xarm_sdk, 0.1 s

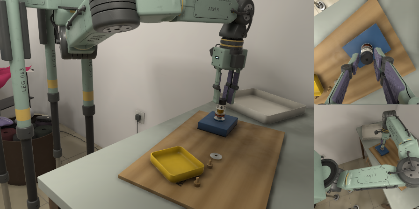R 663 183 109, 0 0 -100, 52 85 0, 32. Base. Camera 917 -552 348, -52 78 -35, 82 58 7
arm.set_servo_cartesian([663.4, 183.0, 109.0, -179.9, 0.0, 148.7])
arm.set_gripper_position(223)
base.move(0.0, 0.0, 0.0)

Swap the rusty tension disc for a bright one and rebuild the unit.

arm.set_servo_cartesian([663.3, 183.0, 109.5, -179.9, 0.0, 121.2])
base.move(-0.2, 0.0, 0.0)
